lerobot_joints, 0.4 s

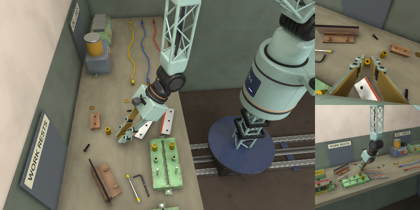R joints -19 50 125 1 -35 0, 813 269 42, 61 20 -77, 31 -95 0, 20. Torso joints 220. Base. Camera 718 784 849, -7 -64 -77, -100 10 0
{"j1.pos": -19.2, "j2.pos": 50.4, "j3.pos": 124.9, "j4.pos": 1.1, "j5.pos": -34.9, "j6.pos": -0.3, "grip.pos": 11, "t1.pos": 220.1, "forward.pos": 0.0, "left.pos": 0.0, "turn_left.pos": 0.0}

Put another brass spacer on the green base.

{"j1.pos": -19.7, "j2.pos": 49.2, "j3.pos": 125.4, "j4.pos": 1.7, "j5.pos": -34.4, "j6.pos": -0.4, "grip.pos": 8, "t1.pos": 220.1, "forward.pos": 0.1, "left.pos": 0.1, "turn_left.pos": 0.0}
